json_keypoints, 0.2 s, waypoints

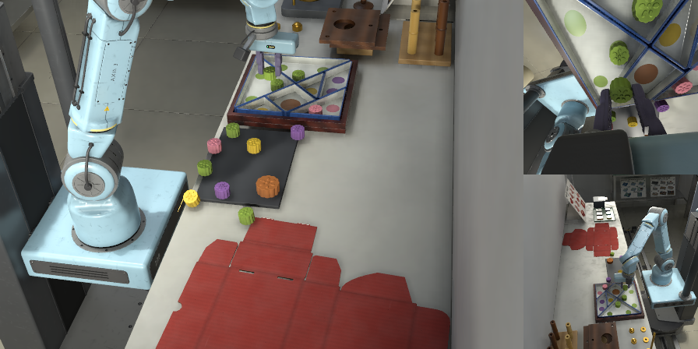R 375 283 90, -1 0 -100, 100 -8 -1, 28. Camera 694 -1077 942, -19 75 -64, 98 20 -6
{"arm": {"points": [376.2, 283.4, 209.9, 351.6, 284.6, 90.0, 399.2, 281.0, 89.7]}}

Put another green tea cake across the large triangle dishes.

{"arm": {"points": [376.6, 339.5, 208.9, 352.2, 342.4, 89.0, 399.5, 337.6, 88.7]}}
